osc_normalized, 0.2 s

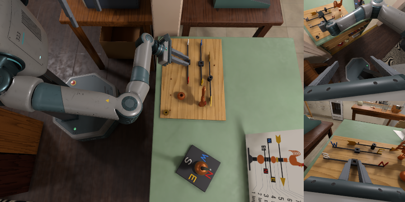R 774 -74 847, 77 -16 -62, -21 -98 0, 25. L 358 60 1129, 7 -43 -90, -64 -71 29, 128. Base. Camera 571 -558 1780, -1 30 -95, 99 -15 -6

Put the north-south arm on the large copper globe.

[0.001, -0.001, 0.041, 0.000, 0.000, 0.000, 1.00, 0.000, 0.000, 0.000, 0.000, 0.000, 0.000, -1.00, 0.000, 0.000, 0.000]
